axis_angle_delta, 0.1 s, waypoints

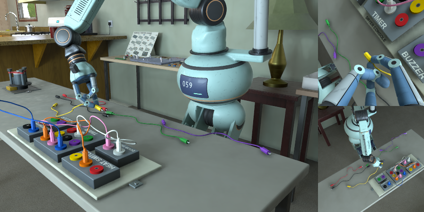R 475 -98 800, -5 50 -86, 30 -82 -49, 15, tips 0 29 101, 9 3 144, -8 3 144. Base. Camera 977 730 1068, -67 -68 -28, -71 70 -1

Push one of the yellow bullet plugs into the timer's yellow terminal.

position: 0.7 0.4 4.3; rotation: -0.68 -0.48 0.55 17.9; gripper: 0.0; thumb: 0.0 0.0 0.1; index: -1.3 0.0 -0.7; middle: 1.3 -0.1 -0.6
base: 0.0 0.0 0.0
